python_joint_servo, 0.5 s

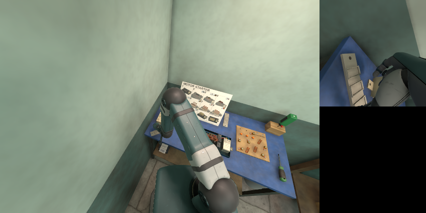R joints -28 67 114 -45 -33, 498 227 44, 32 -20 -92, 59 81 3, 47, tips 15 3 123, 15 87 122, 6 44 75. Torso joints 811. Base. Camera 16 180 956, 62 6 -78, 9 -100 0
arm.servo_j([-0.490, 1.161, 1.997, -0.781, -0.583])
arm.gripper.move(0.047)
arm.move_thumb(0.015, 0.003, 0.123)
arm.move_index(0.015, 0.087, 0.122)
arm.move_middle(0.006, 0.044, 0.075)
torso.move(0.811)
base.move(0.000, 0.000, 0.000)

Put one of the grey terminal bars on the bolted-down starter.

arm.servo_j([-0.443, 1.172, 1.939, -0.652, -0.294])
arm.gripper.move(0.032)
arm.move_thumb(0.015, 0.014, 0.112)
arm.move_index(0.015, 0.078, 0.111)
